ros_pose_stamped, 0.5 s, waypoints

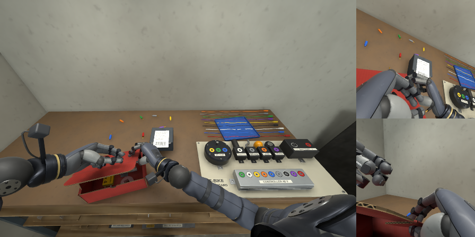R 498 19 953, 44 71 -55, 84 -10 54, 3, tips 12 39 123, 23 53 122, 5 60 124, -10 43 56, -22 42 51. L 428 48 1057, -25 -84 -48, -94 9 33, 6, tips 15 -36 124, 24 -58 126, 6 -57 125, -10 -41 66, -21 -39 60. Base. Head -22 40. Camera 127 -32 1428, 71 -29 -64, -38 -93 0
right_pose: {position: {x: 0.4977, y: 0.0194, z: 0.9534}, orientation: {x: -0.577, y: -0.666, z: -0.467, w: 0.074}}
right_gripper: {position: 0.0027}
right_thumb: {thumb_x: 0.0121, thumb_y: 0.0390, thumb_z: 0.1231}
right_index: {index_x: 0.0228, index_y: 0.0531, index_z: 0.1224}
right_middle: {middle_x: 0.0047, middle_y: 0.0603, middle_z: 0.1242}
right_ring: {ring_x: -0.0099, ring_y: 0.0429, ring_z: 0.0562}
right_little: {little_x: -0.0218, little_y: 0.0421, little_z: 0.0512}
left_pose: {position: {x: 0.4278, y: 0.0482, z: 1.0565}, orientation: {x: 0.636, y: -0.577, z: 0.222, w: 0.462}}
left_gripper: {position: 0.0064}
left_thumb: {thumb_x: 0.0153, thumb_y: -0.0360, thumb_z: 0.1240}
left_index: {index_x: 0.0235, index_y: -0.0577, index_z: 0.1257}
left_middle: {middle_x: 0.0063, middle_y: -0.0572, middle_z: 0.1255}
left_ring: {ring_x: -0.0097, ring_y: -0.0406, ring_z: 0.0663}
left_little: {little_x: -0.0208, little_y: -0.0390, little_z: 0.0598}
base: {forward: 0.0000, left: 0.0000, turn_left: 0.000}
head: {pan: -0.385, tilt: 0.698}

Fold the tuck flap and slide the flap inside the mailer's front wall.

right_pose: {position: {x: 0.4988, y: 0.0203, z: 0.9471}, orientation: {x: -0.582, y: -0.665, z: -0.460, w: 0.081}}
right_gripper: {position: 0.0000}
right_thumb: {thumb_x: 0.0207, thumb_y: 0.0654, thumb_z: 0.1109}
right_index: {index_x: 0.0221, index_y: 0.0482, index_z: 0.1206}
right_middle: {middle_x: 0.0050, middle_y: 0.0404, middle_z: 0.1142}
right_ring: {ring_x: -0.0099, ring_y: 0.0431, ring_z: 0.0559}
right_little: {little_x: -0.0212, little_y: 0.0416, little_z: 0.0516}
left_pose: {position: {x: 0.4269, y: 0.0288, z: 1.0532}, orientation: {x: 0.634, y: -0.577, z: 0.219, w: 0.466}}
left_thumb: {thumb_x: 0.0152, thumb_y: -0.0365, thumb_z: 0.1242}
left_index: {index_x: 0.0235, index_y: -0.0576, index_z: 0.1257}
left_middle: {middle_x: 0.0062, middle_y: -0.0574, middle_z: 0.1255}
left_ring: {ring_x: -0.0097, ring_y: -0.0407, ring_z: 0.0658}
left_little: {little_x: -0.0214, little_y: -0.0389, little_z: 0.0593}
base: {forward: 0.0000, left: 0.0000, turn_left: 0.001}
